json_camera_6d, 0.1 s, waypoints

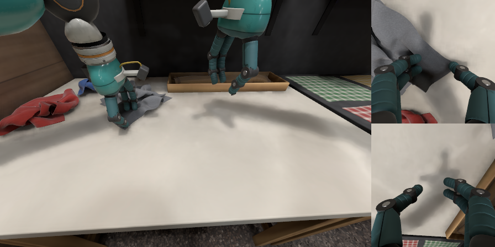R 91 -94 278, 0 70 71, -39 -66 65, 36, tips 0 -27 146, 12 26 147, -12 26 147. L -161 -29 345, -1 63 78, 6 77 -63, 47, tips 0 36 145, 12 -28 147, -12 -28 147. Base. Head -3 40. Camera 223, 0 -77 -64
{"right": {"position": [0.091, -0.094, 0.278], "rotation": [-0.923, 0.274, -0.271, -0.385, -0.658, 0.647], "gripper": 0.036, "thumb": [0.000, -0.027, 0.146], "index": [0.012, 0.026, 0.147], "middle": [-0.012, 0.026, 0.147]}, "left": {"position": [-0.161, -0.029, 0.345], "rotation": [0.998, -0.036, 0.044, 0.056, 0.775, -0.630], "gripper": 0.047, "thumb": [0.000, 0.036, 0.145], "index": [0.012, -0.028, 0.147], "middle": [-0.012, -0.028, 0.147]}, "base": [0.000, 0.000, 0.000], "head": [-0.051, 0.698]}

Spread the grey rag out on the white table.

{"right": {"position": [0.090, -0.095, 0.278], "rotation": [-0.923, 0.274, -0.271, -0.385, -0.658, 0.647], "gripper": 0.037, "thumb": [0.000, -0.027, 0.146], "index": [0.012, 0.026, 0.147], "middle": [-0.012, 0.026, 0.147]}, "left": {"position": [-0.162, -0.030, 0.349], "rotation": [0.998, -0.040, 0.042, 0.057, 0.771, -0.634], "gripper": 0.018, "thumb": [0.000, 0.018, 0.142], "index": [0.012, -0.015, 0.143], "middle": [-0.012, -0.015, 0.143]}, "base": [0.000, 0.000, 0.000], "head": [-0.049, 0.695]}
